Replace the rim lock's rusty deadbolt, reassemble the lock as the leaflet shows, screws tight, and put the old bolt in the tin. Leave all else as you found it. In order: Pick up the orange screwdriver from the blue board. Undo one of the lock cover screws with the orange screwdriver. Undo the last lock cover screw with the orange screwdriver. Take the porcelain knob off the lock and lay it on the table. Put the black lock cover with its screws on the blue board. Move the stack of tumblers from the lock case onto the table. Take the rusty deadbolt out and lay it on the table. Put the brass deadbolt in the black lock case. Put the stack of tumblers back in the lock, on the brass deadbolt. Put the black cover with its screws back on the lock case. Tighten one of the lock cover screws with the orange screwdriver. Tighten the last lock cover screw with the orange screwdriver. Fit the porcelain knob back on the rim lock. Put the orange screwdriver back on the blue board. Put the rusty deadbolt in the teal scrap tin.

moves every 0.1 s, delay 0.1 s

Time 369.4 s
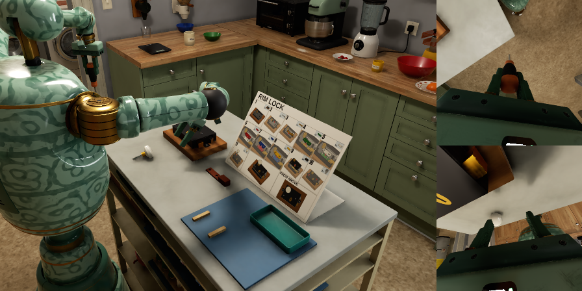C530 R464673552446582480536500407070e496606495 L370629617500600501401500514028e302572590

R487504503
R476506508
R466507512
R460509513
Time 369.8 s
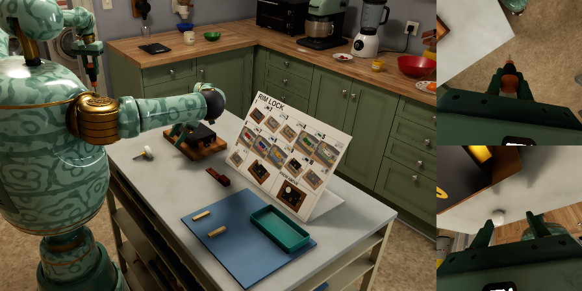C530 R454676556446582479536500407070e493609499 L370629617500600501401500514028e302572590

R460510512500500500500
R465512509
R472514505
R480513501
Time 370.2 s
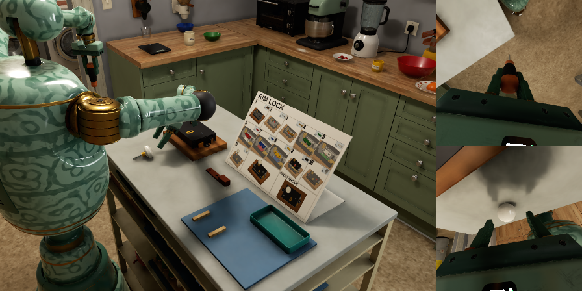C530 R439682560447582479536500407070e487614505 L370629617500600501401500515028e302572590

R489508499
R496504499500500500500
hold
hold
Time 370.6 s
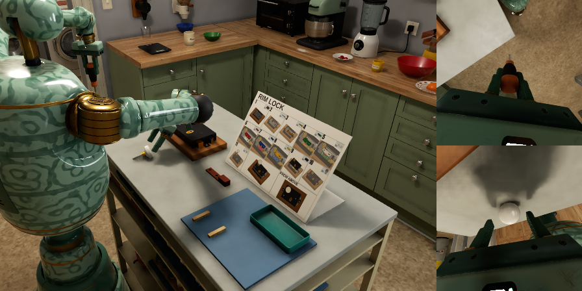C530 R436684560447582479536500407070e486616506 L370629617500600501401500515028e302572590

hold
R500502499
R499505498500501500500
R495509497
R492513496
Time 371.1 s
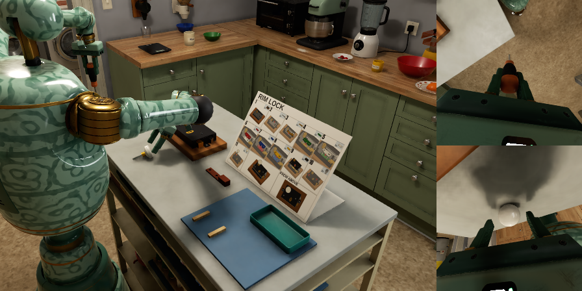C530 R435686559446582479535500406070e486617506 L370629617500600501401500514028e302572590

R491514496
R492512497
R493510497
R494508497
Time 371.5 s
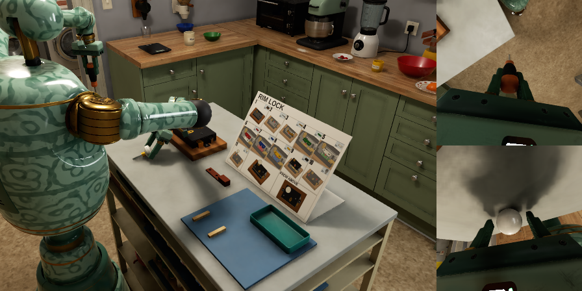C530 R432692558446582479535500406070e484621506 L370629617500600501401500514028e302572590

R497504499
R499501500
hold
R500500499500501500460
R500500499500501500460
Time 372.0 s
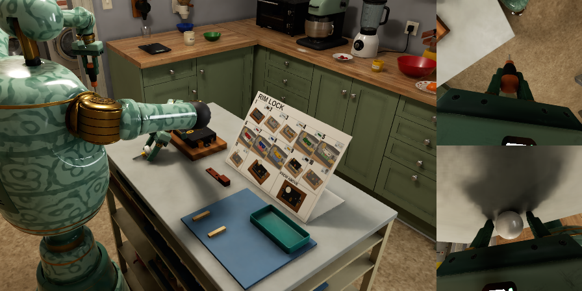C530 R431693558446582479535500406070e484621506 L370629617500600501401500515028e302572590

R500499499500500500460
R500499499500499500490
R499499500500500500490
R499499500500500500490
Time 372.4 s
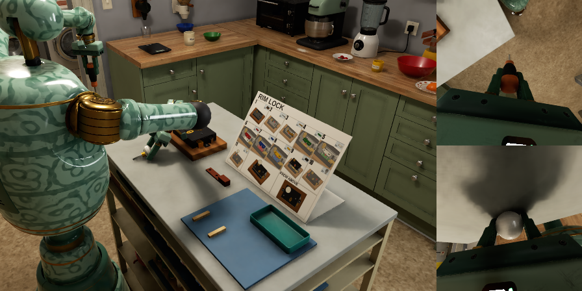C530 R431693557447582479535499406050e484621506 L370629617500600501401500515028e302572590

hold
hold
hold
hold
R500493499
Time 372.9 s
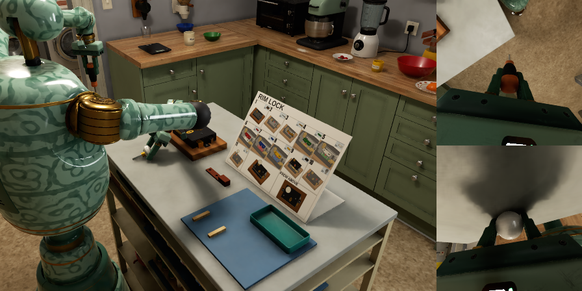C530 R431693558447582479535499406050e484621506 L370629617500600501401500515028e302572590

R501486500501500500500
R505478505505498498500
R511471511509496495500
R521466520515493491500
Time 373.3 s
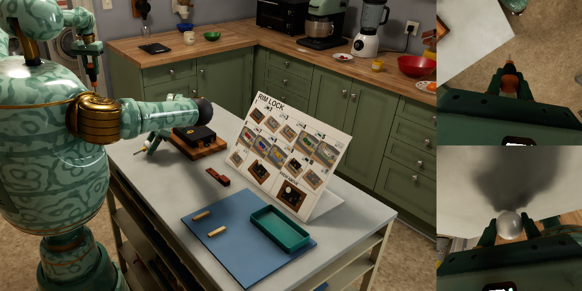C530 R433684560450585484538505408050e487615505 L370629617500600500401500515028e302572590

R529465528522490486500
R535466534525487483500
R537468536524486481500
R539470539523486479500
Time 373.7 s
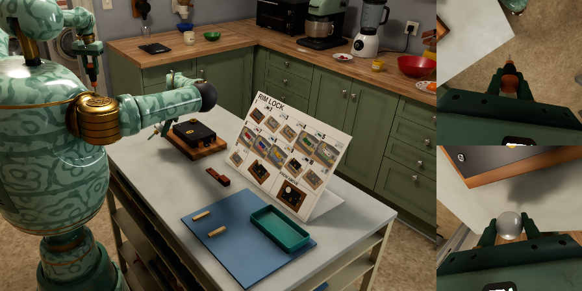C530 R448670574473596509558524422050e489602504 L370629617500600501401500514028e302572590

R540472540522486477500
R541475541521486475500
R541479540519486474500
R540486537517487473500
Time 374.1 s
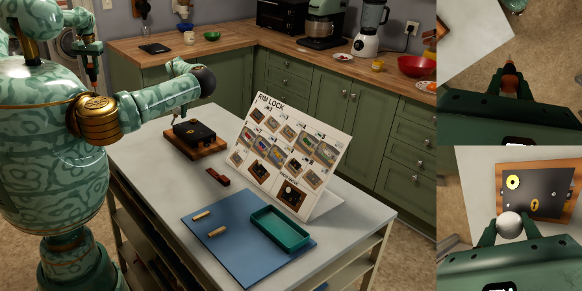C530 R466659592502593536581519445050e487593506 L370629617500600501401500515028e302572590

R534494532514489474500
R522502521510492480500
R510507510507495487500
R503506503504497494500
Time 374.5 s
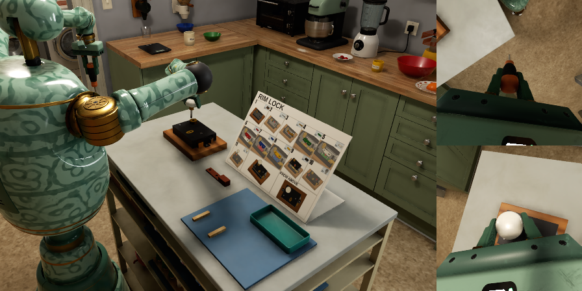C530 R476659603523582552591501458050e485593508 L370629617500600500401500515028e302572590

R501503499501499498500
hold
hold
R499499500
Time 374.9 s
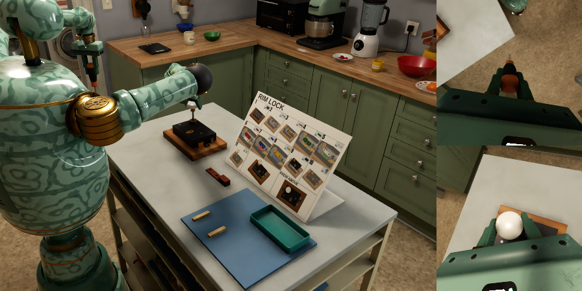C530 R476660603524582553591500459050e485593508 L370629617500600501401500515028e302572590

R500499501
R500499502
hold
R500499500
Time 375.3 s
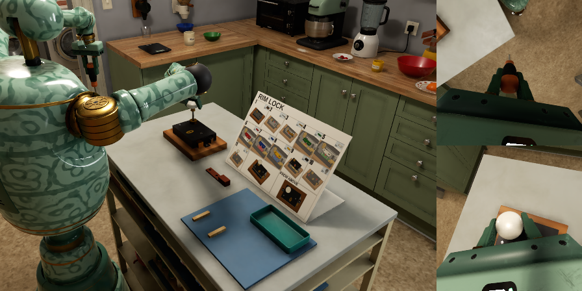C530 R476660603524582553591500459050e485593509 L370629617500600501401500514028e302572590

R500501499
R500504499
R500505500
R500505500
